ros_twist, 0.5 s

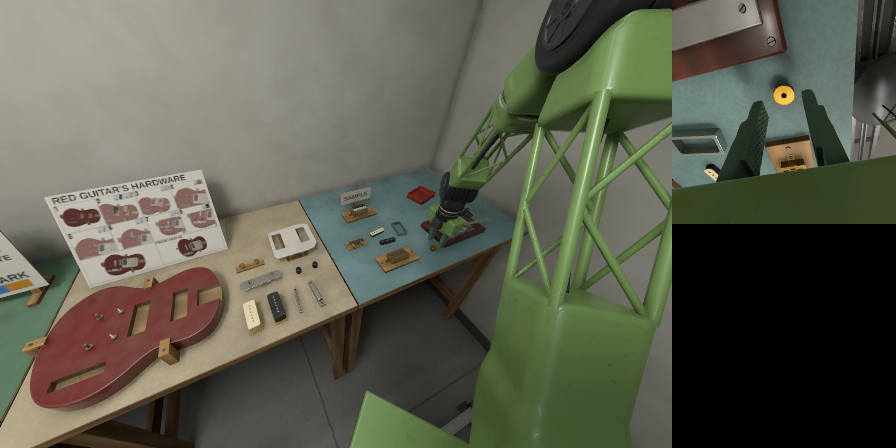R 704 136 35, 0 0 -100, -64 -77 0, 38. Base. Camera 16 230 635, 69 31 -65, 41 -91 0

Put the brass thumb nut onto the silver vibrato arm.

twist: {linear: {x: 0.000, y: 0.000, z: -0.040}, angular: {x: 0.00, y: 0.00, z: 0.00}}
gripper: {position: 0.038}
cmd_vel: {linear: {x: 0.000, y: 0.000}, angular: {z: 0.000}}
